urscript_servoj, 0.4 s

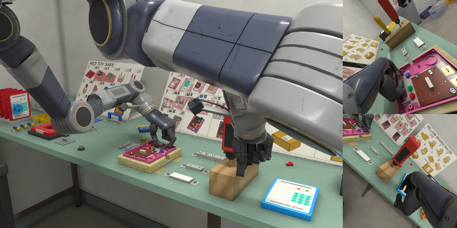R joints 107 78 -120 128 44 -41 28, 339 -299 116, 0 0 -100, 99 17 0, 4, tips 18 33 106, 18 61 108, 6 44 74, -10 40 66, -21 39 59. L joints -10 38 20 54 33 -92 -91, 543 65 29, 1 -14 -99, -7 99 -14, 3, tips 18 -33 107, 18 -57 108, 7 -45 63, -10 -43 56, -22 -42 51. Torso joints 621. Base. Camera -266 -518 428, 79 55 -27, 56 -83 -1
servoj([1.8623, 1.3652, -2.0886, 2.2417, 0.7720, -0.7146, 0.4955]) # right
rq_move(243) # right
set_thumb([0.018, 0.033, 0.106]) # right
set_index([0.018, 0.061, 0.108]) # right
set_middle([0.006, 0.044, 0.074]) # right
set_ring([-0.010, 0.040, 0.066]) # right
set_little([-0.021, 0.039, 0.059]) # right
servoj([-0.1784, 0.6712, 0.3519, 0.9451, 0.5736, -1.6025, -1.5911]) # left
rq_move(248) # left
set_thumb([0.018, -0.033, 0.107]) # left
set_index([0.018, -0.057, 0.108]) # left
set_middle([0.007, -0.045, 0.063]) # left
set_ring([-0.010, -0.043, 0.056]) # left
set_little([-0.022, -0.042, 0.051]) # left
set_torso([0.621])
set_base([0.000, 0.000, 0.0000])

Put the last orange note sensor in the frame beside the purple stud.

set_thumb([0.018, 0.032, 0.106]) # right
set_ring([-0.010, 0.041, 0.065]) # right
servoj([-0.1789, 0.6600, 0.3584, 0.9595, 0.5687, -1.5939, -1.5614]) # left
rq_move(255) # left
set_thumb([0.017, -0.039, 0.104]) # left
set_index([0.020, -0.049, 0.104]) # left
set_ring([-0.011, -0.042, 0.056]) # left
set_little([-0.021, -0.041, 0.051]) # left
set_base([0.000, 0.000, 0.0006])
